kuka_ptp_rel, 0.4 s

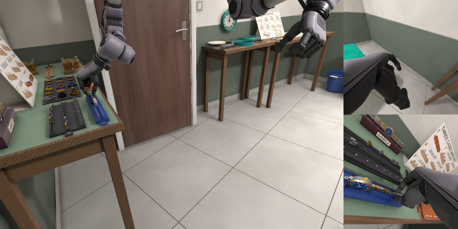R joints -25 12 103 -29 -98 101, 192 -455 901, -20 -7 -98, -17 -98 11, 0, tips 14 37 124, 21 56 126, 5 43 72, -11 40 64, -27 37 57. L joints 33 0 75 42 -83 -2, 608 107 1056, -28 -57 -77, -93 35 7, 32, tips 15 -14 109, 24 -79 111, 5 -43 74, -11 -40 66, -27 -38 59. Torso joints 633. Base. Camera 1064 -370 1197, -85 26 -47, 32 94 -6

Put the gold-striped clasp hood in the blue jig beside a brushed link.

R: GRIP(3.4)
R: SET_thumb({thumb_x 0.9, thumb_y -3.0, thumb_z -0.1})
R: SET_index({index_x 0.1, index_y 3.2, index_z -0.1})
R: SET_middle({middle_x 0.0, middle_y 0.0, middle_z 2.3})
R: SET_ring({ring_x 0.0, ring_y 0.0, ring_z 1.4})
R: SET_little({little_x 0.0, little_y 0.0, little_z 1.1})
L: GRIP(32.4)
